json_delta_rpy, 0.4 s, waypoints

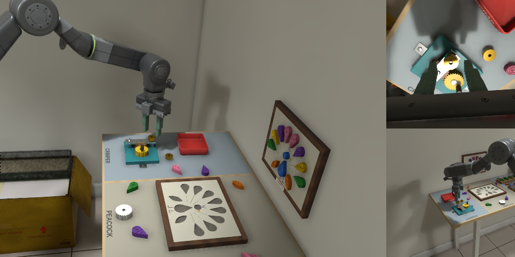R 633 362 80, 0 0 -100, 89 -46 0, 42. Camera 771 -696 680, 0 88 -48, 99 5 10

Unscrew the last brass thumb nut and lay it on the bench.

{"arm": {"position": {"x": -0.5, "y": -0.7, "z": -26.4}, "rotation": {"roll": 0.0, "pitch": -0.3, "yaw": -2.2}}}
